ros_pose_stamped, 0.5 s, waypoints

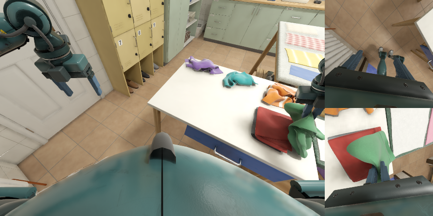R 363 -560 961, -20 -31 -93, -48 -79 37, 10. L 399 266 1053, 0 0 -100, 3 -100 0, 90. Base. Head 0 52. Camera 105 0 1334, 62 0 -78, 0 -100 0
right_pose: {position: {x: 0.3625, y: -0.5598, z: 0.9611}, orientation: {x: 0.945, y: -0.266, z: -0.056, w: 0.181}}
right_gripper: {position: 0.0104}
left_pose: {position: {x: 0.3990, y: 0.2662, z: 1.0529}, orientation: {x: 1.000, y: 0.016, z: 0.002, w: 0.001}}
left_gripper: {position: 0.0896}
base: {forward: 0.0000, left: 0.0000, turn_left: 0.000}
head: {pan: -0.001, tilt: 0.901}

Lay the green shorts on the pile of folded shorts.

right_pose: {position: {x: 0.3876, y: -0.5217, z: 0.9246}, orientation: {x: 0.930, y: -0.265, z: -0.074, w: 0.243}}
right_gripper: {position: 0.0068}
left_pose: {position: {x: 0.3988, y: 0.2662, z: 1.0521}, orientation: {x: 1.000, y: 0.016, z: 0.002, w: 0.001}}
base: {forward: 0.0002, left: -0.0001, turn_left: 0.000}
